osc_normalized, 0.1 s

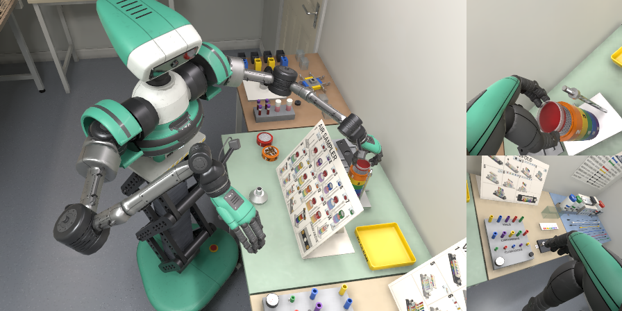R 475 -213 408, 0 0 -100, 100 0 0, 96, tips 15 -12 123, 21 106 124, 4 106 125, -13 107 122, -28 104 102. L 589 408 187, -9 10 -99, -75 -66 0, 48, tips 16 -14 124, 24 -77 126, 7 -77 125, -10 -43 56, -22 -42 51. Base. Camera 751 -634 1188, -40 56 -72, 80 60 2

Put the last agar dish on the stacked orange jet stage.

[0.000, 0.000, 0.000, 0.000, 0.000, 0.000, -1.00, 0.000, 0.000, 0.000, 0.000, 0.000, 0.000, 0.000, 0.000, 0.000, 0.000, 0.000, 0.000, 0.000, 0.000, 0.000, -0.004, 0.009, -0.021, 0.000, 0.000, 0.000, 0.30, 0.000, 0.000, 0.000, 0.000, 0.000, 0.000, 0.000, 0.000, 0.000, 0.000, 0.000, 0.000, 0.000, 0.000, 0.000, 0.000, 0.000, 0.000]
